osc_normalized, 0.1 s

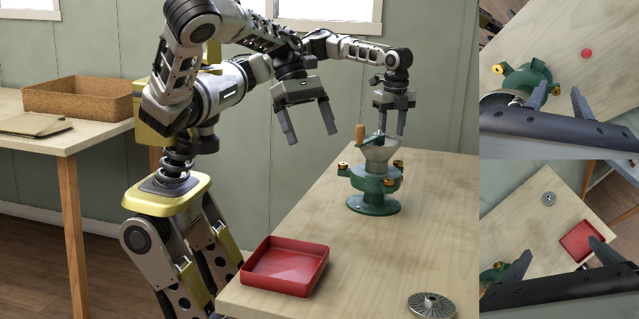R 366 -152 1092, 44 -25 -86, -50 -87 0, 110. L 483 310 985, -1 2 -100, 78 62 1, 47. Base. Camera 637 -1287 1425, -34 88 -32, 93 36 0

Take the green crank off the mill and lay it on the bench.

[0.000, 0.000, 0.000, 0.000, 0.000, 0.000, -1.00, -0.014, -0.085, 0.069, 0.006, -0.001, -0.283, 0.14, 0.000, 0.000, 0.000]
